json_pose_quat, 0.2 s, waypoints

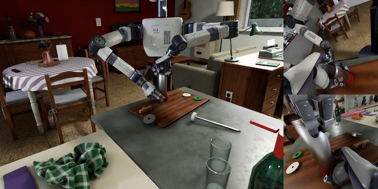R 429 -7 35, -12 73 -67, 99 17 0, 57, tips 16 11 124, 24 83 125, 7 82 126, -10 43 56, -22 41 51. L 429 -1 184, 0 0 -100, 40 92 0, 46, tips 18 -16 124, 24 -77 125, 6 -76 125, -10 -42 56, -22 -41 51. Base. Camera 1582 -23 519, -92 -9 -37, -8 100 -4
{"right": {"position": [0.429, -0.007, 0.035], "rotation": [0.311, -0.589, -0.697, -0.264], "gripper": 0.057, "thumb": [0.016, 0.011, 0.124], "index": [0.024, 0.083, 0.125], "middle": [0.007, 0.082, 0.126], "ring": [-0.010, 0.043, 0.056], "little": [-0.022, 0.041, 0.051]}, "left": {"position": [0.429, -0.001, 0.184], "rotation": [0.001, 0.203, 0.979, 0.001], "gripper": 0.046, "thumb": [0.018, -0.016, 0.124], "index": [0.024, -0.077, 0.125], "middle": [0.006, -0.076, 0.125], "ring": [-0.010, -0.042, 0.056], "little": [-0.022, -0.041, 0.051]}, "base": [0.000, 0.000, 0.000]}

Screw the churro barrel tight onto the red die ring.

{"right": {"position": [0.429, -0.007, 0.036], "rotation": [0.312, -0.588, -0.699, -0.264], "gripper": 0.042, "thumb": [0.018, 0.054, 0.112], "index": [0.022, 0.059, 0.121], "middle": [0.006, 0.061, 0.120], "ring": [-0.010, 0.042, 0.056], "little": [-0.021, 0.041, 0.052]}, "left": {"position": [0.428, -0.002, 0.184], "rotation": [0.003, 0.283, 0.959, 0.000], "gripper": 0.031, "thumb": [0.016, -0.042, 0.118], "index": [0.023, -0.063, 0.123], "middle": [0.006, -0.065, 0.122], "little": [-0.021, -0.041, 0.051]}}
